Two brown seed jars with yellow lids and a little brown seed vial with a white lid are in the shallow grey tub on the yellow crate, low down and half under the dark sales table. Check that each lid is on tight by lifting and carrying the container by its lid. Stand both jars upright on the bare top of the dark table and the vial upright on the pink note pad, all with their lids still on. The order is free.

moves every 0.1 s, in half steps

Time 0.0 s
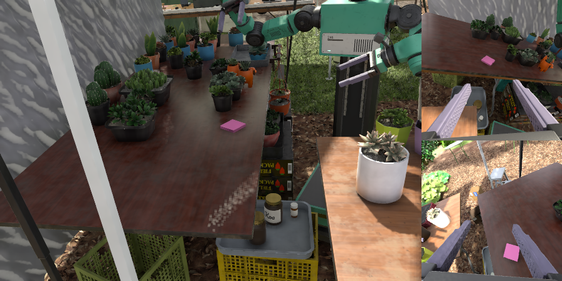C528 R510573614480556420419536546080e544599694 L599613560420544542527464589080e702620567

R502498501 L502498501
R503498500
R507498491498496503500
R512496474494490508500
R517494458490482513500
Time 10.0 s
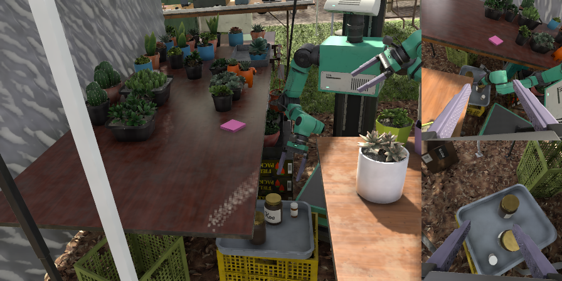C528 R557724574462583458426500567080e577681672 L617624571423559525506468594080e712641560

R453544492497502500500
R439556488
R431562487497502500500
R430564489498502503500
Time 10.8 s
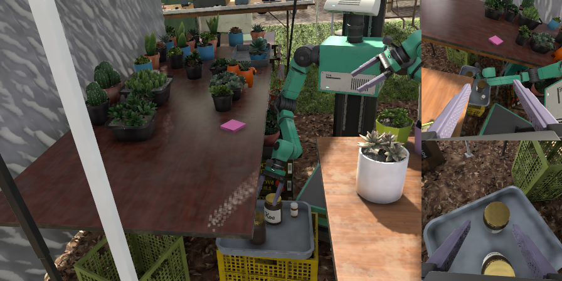C528 R530750569460581457428500569080e571680663 L617624571423559525505468594080e713641560

R461534492499502502500
R480516497
hold
hold
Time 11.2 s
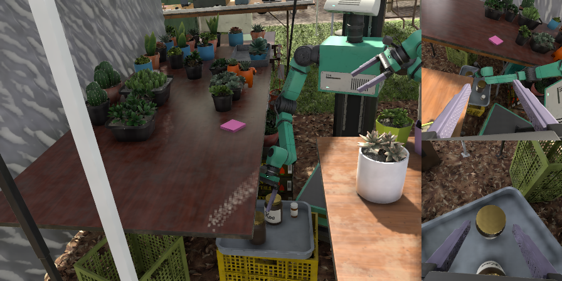C528 R525755568459581457428500570080e571679658 L617624571423559525505468594080e713641560

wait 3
R503500500
hold
R500500500
hold
hold
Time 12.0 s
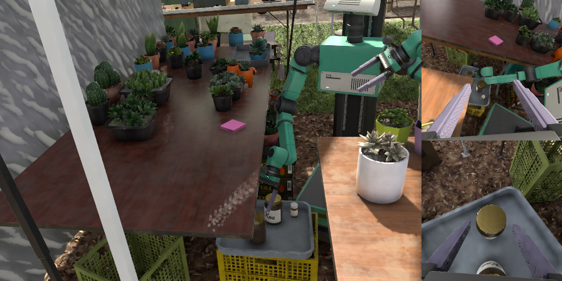C528 R525755568459581457428500570080e571679658 L617624571423559525506468594080e713641560

R487512485
R474526472
R474536475
R484538485
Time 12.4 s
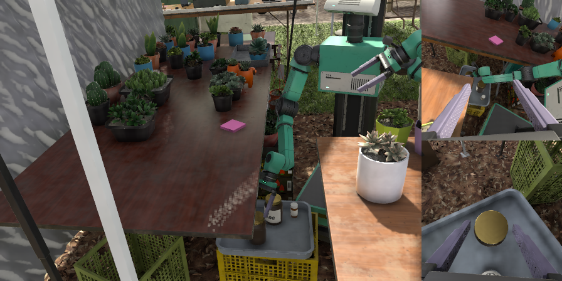C528 R521760564459581458428500570080e571678649 L617624571423559525505468594080e713641560

R492532494
R498526499
R502514501
hold
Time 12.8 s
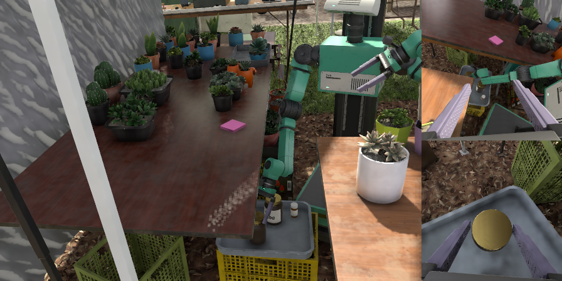C528 R520766562459581458428500570080e573676641 L617624571423559525505468594080e713641560

hold
R500498503499500502460
R500498503499500502460
R500500503500500500460
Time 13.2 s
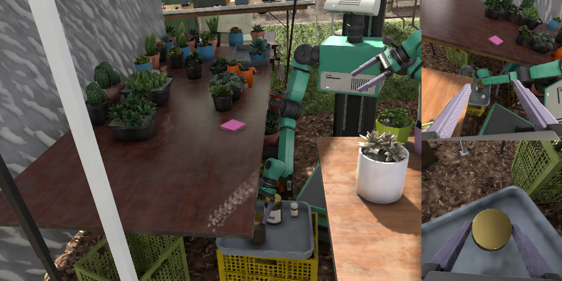C528 R520766563458580457428500570070e573677642 L617624571423559525505468594080e713641560

R500498500500500500490
R500496500500500500490
R500486500498500499490
R500474500
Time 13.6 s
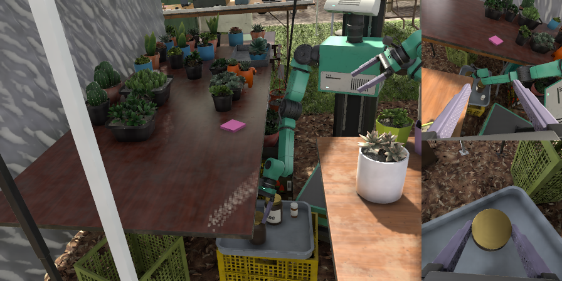C528 R520766563459580457428500570070e573677643 L617624570423559525505467594080e713641560

R499462502
R500458500e494504528
R502470501
hold
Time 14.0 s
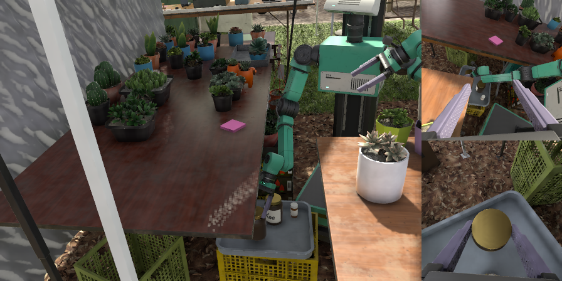C528 R520759563459580457428500570070e571678648 L617624571423559525506468594080e713641560

R500494500
hold
hold
R526486495500492500500
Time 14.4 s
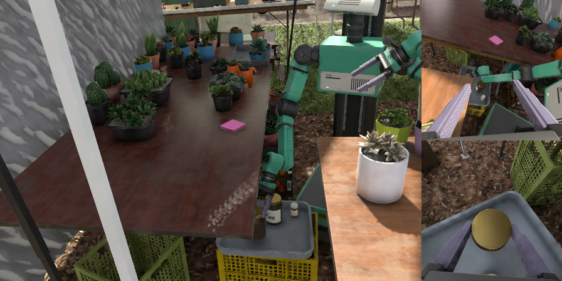C528 R520759563459580457428500570070e571678649 L617624571423559525505467594080e713641560

R556478490500482500500
R579478486499474502500
R592480482499470502500
R601482477500466500500
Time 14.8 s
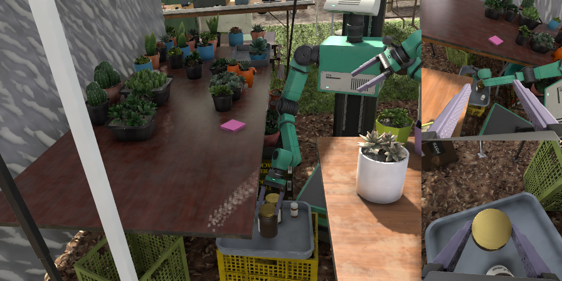C528 R535755559466580451417500556070e572679655 L617624571423559525506468594080e713641560

R598482477500468500500
R587484482500472500500
R571488487498476499500e509504505
R542492492498486499500e508504503
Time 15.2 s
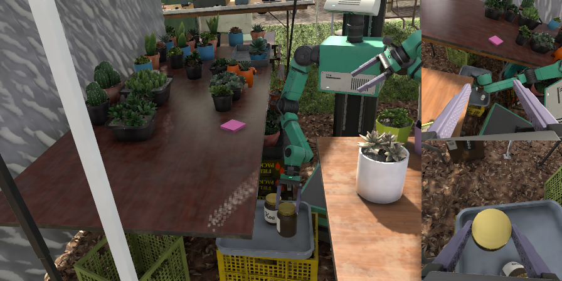C528 R552752556476581446408500539070e573680657 L617624571423559525506467594080e713641560

R517494498
hold
hold
hold
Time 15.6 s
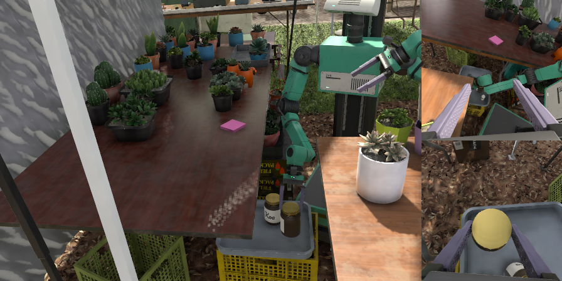C528 R556752555479580444407500536070e574680658 L617624571423559525506467594080e713641560

R499488502e500490500 L500490503e500492500
R499472502e500476500 L500474503e500476500
R500456500e497462500 L500458503e498462499
R502446501e496458502 L502448504e497454498
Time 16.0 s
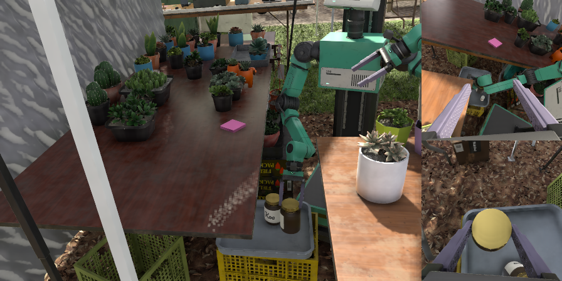C528 R556747555479580445407500536070e573676658 L617619571423559525505467594080e712637560

R502446501e498458503 L500450503e497454498
R500452503e499458502 L500456503e498458499
R499456502e500458500 L502458501e500460500
R500462500e502458497 L500464503e502464504
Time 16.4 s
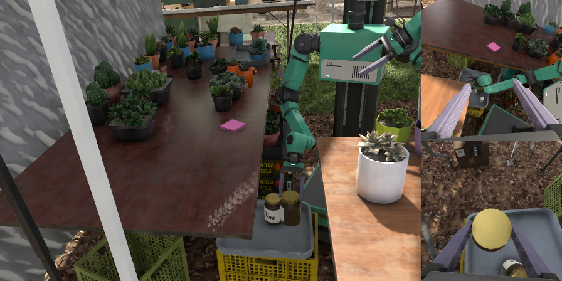C528 R556736555479580444407500536070e573667658 L618608570423559525505467594080e712627560

R502478501e504470495 L500480503e504476505
Re502488497
hold
hold
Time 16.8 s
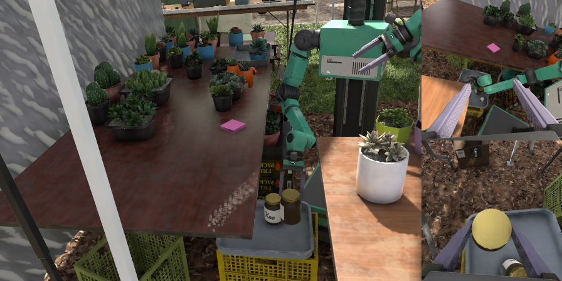C528 R556735555479580444407500536070e574663657 L617607570423559525506467594080e713624560

hold
R498462503499496502500
R495426504499494502500
R495400504499494502500
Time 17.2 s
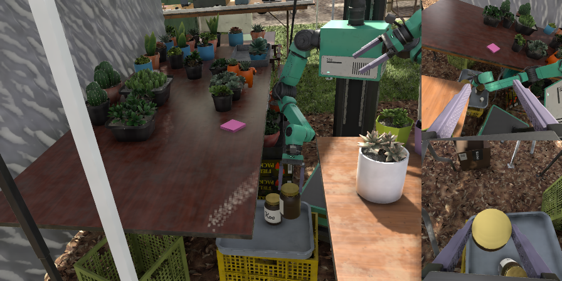C528 R555725555480580444406500533070e570662660 L617607571423559525506467594080e713624560

R493390502499494502500e467484517
R494386501500494500500
R494384501498494499500
R492382501497492500500
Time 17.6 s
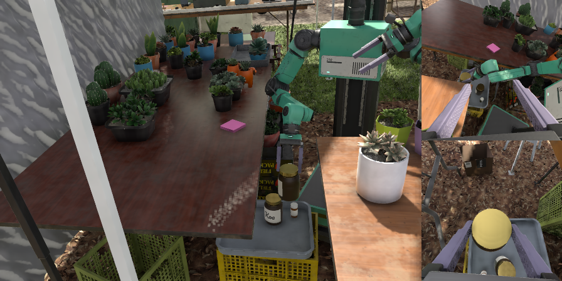C528 R554702555483581443404500529070e562658663 L617607571423559525506467594080e713624560

R493384502497492500500e468478496
R493382502499494502500e473480486
R493382502499494502500e472478481
R493382502499492502500e470474477
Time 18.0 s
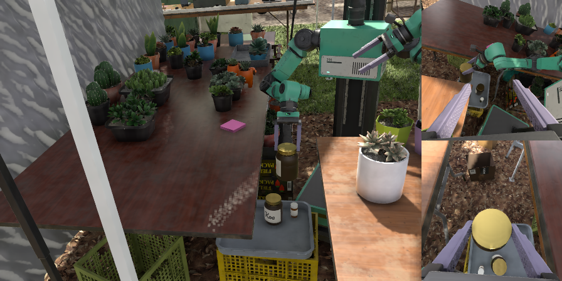C528 R553678556486581443403500524070e556653661 L617607571423559525506467594080e713624560

R493384502497492500500e472472471
R493382502497494500500e474472465
R493382502497494500500e476468459
R486382499e477464454
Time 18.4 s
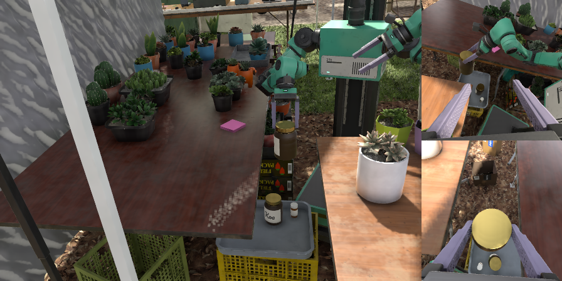C528 R551654556489580442402500519070e550647654 L617607571423559525505467594080e713624560

R475388496499498502500e469448456
R454400487499504502500e461436462
R435414480497510500500e461428472
R415438472497516500500e474440475
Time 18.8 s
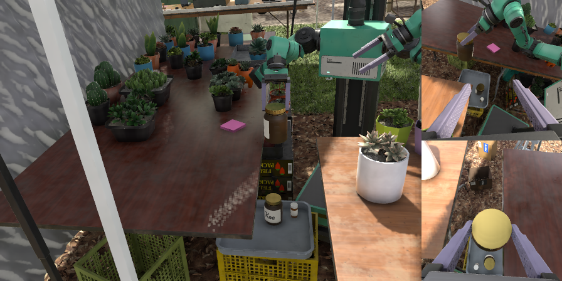C528 R540635552486580442403500523070e543634646 L617607571423559525505467594080e713624560

R402462467497522500500
R398484465499526502500
R400498466499526502500
R409504470499524502500
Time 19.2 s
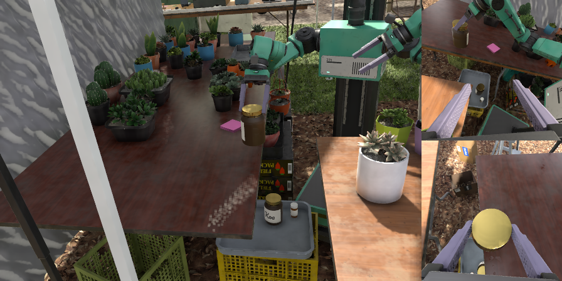C528 R520633545477581445408500538070e541626639 L617607571423559525505468594080e713624560

R420508473497522500500
R433516479499518502500
R448526482499514502500
R466534489499510502500
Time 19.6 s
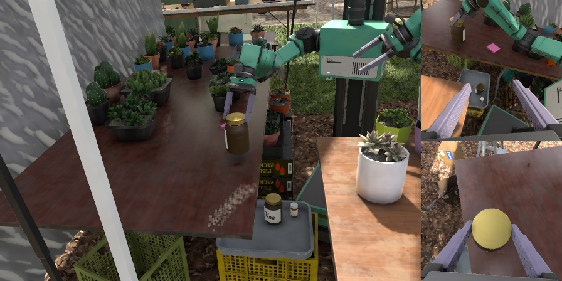C528 R504638539470580449414500551070e543623634 L617607571423559525505468594080e713624560

R484536495
R494532501
R500524503
R502512504
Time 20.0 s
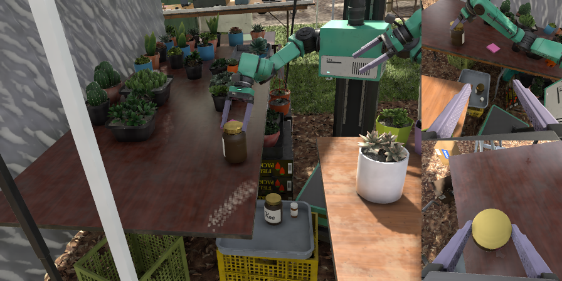C528 R503645539469580449415500552070e544626634 L617607571423559525505468594080e713624560

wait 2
R503496502
hold
R502498501
R502502501
hold
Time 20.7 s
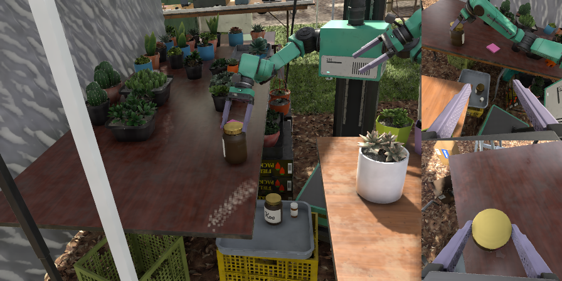C528 R503645539468580449415500552070e544626634 L617607571423559525506468594080e713624560

hold
hold
R500504503500500500510
hold
hold
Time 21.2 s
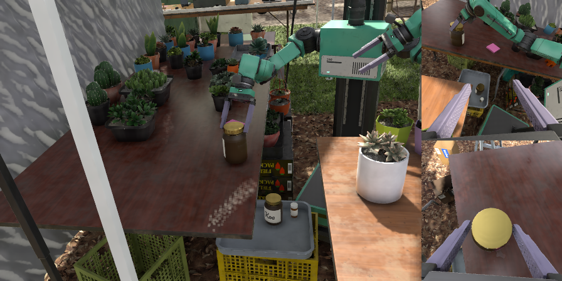C528 R503646539469580449415500552080e544626634 L617607571423559525506468594080e713624560

hold
R502486504
R504464508
R515444514
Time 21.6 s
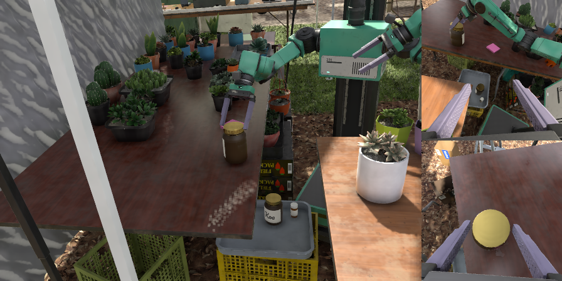C528 R503643539468580449415500552080e543625634 L617607571423559525506467594080e713624560

R529434525500498500500
R552450538500494500500
R575478547497490500500
R588504553498488499500
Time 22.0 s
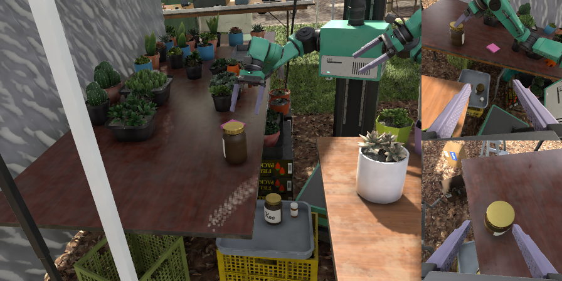C528 R516633548470579446412500548080e541626640 L618607571423559525506467594080e713624560

R592518554501488498500e502540547
R592530551503486500500
R590544544504486498500
R585560538508488496500
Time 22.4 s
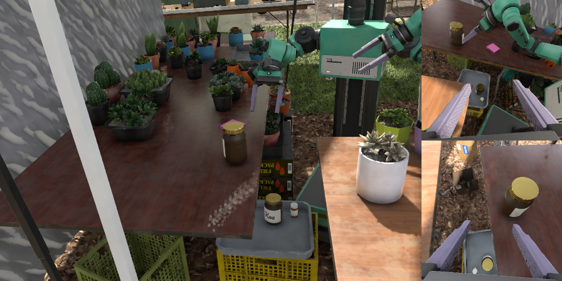C528 R533639557475579445409499540080e541634650 L617607571423559525506467594080e713624561

R580572531509490495500
R573582526512490494500
R566586523512492494500
R555590520511496496500e519532517
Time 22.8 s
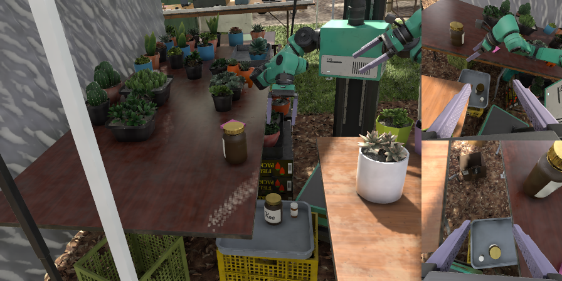C528 R549658563481585450406499534080e544640656 L617607571423559525506468594080e713624561

R547594521509498495500e521534522
R536598525508504496500
R527598531507510498500
R517600533505514496500
